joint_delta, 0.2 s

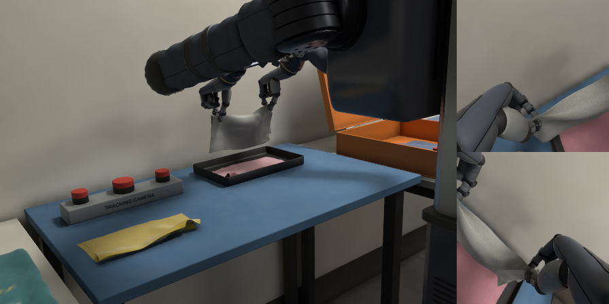R joints 43 22 -33 93 26 -76 19, 654 -147 188, 14 1 -99, 96 24 14, 0, tips 15 39 123, 16 54 125, 6 45 63, -10 43 56, -22 42 51. L joints 72 21 -80 89 30 -80 77, 643 49 185, 14 1 -99, -98 -12 -14, 0, tips 16 -39 123, 16 -54 124, 7 -45 63, -10 -43 56, -22 -42 51. Torso joints 752. Base. Camera -507 734 441, 82 -51 -26, -54 -84 -6

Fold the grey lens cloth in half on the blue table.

R475509502540487502516501t501515494i502486494m500500500r500500500l501499500 L491518497541481487519500t501486494i502513494m499501501r500500499l500500500 B500500500
